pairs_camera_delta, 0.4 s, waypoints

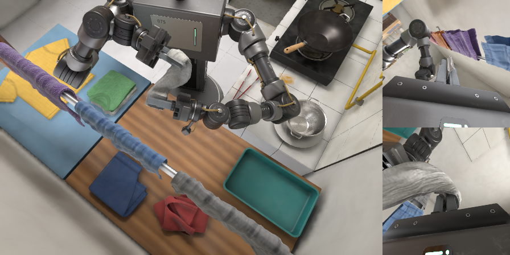R -34 -188 661, 81 54 -22, 53 -84 -11, 4. L -122 -85 714, -96 -23 -13, 3 39 -92, 4. Base. Camera 1751, -1 -38 -93

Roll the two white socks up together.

R: position x=-1 y=-1 z=+0 rotation rx=-2.2 ry=-1.7 rz=+0.3 grip=-4 | L: position x=-4 y=+1 z=-47 rotation rx=-17.1 ry=+2.8 rz=+3.4 grip=-4 | base forward=+0 left=+0 turn_left=+0.0
